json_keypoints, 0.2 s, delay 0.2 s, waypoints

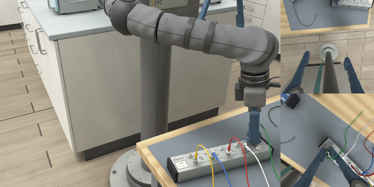R 702 -83 57, 12 12 -98, 72 -69 0, 10. L 416 2 262, 0 0 -100, -24 -97 0, 124. Camera 1103 -607 546, -77 37 -52, 43 90 -1
{"right": {"points": [687.1, -98.4, 175.2, 690.9, -73.0, 57.0, 712.7, -94.0, 57.0]}, "left": {"points": [416.1, 2.3, 382.0, 398.8, -67.8, 262.1, 433.2, 72.0, 261.9]}}

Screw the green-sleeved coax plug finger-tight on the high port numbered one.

{"right": {"points": [680.8, -84.2, 175.2, 701.9, -74.5, 57.0, 701.6, -94.9, 57.0]}, "left": {"points": [416.1, 2.3, 382.0, 398.9, -67.7, 262.1, 433.2, 72.1, 261.9]}}
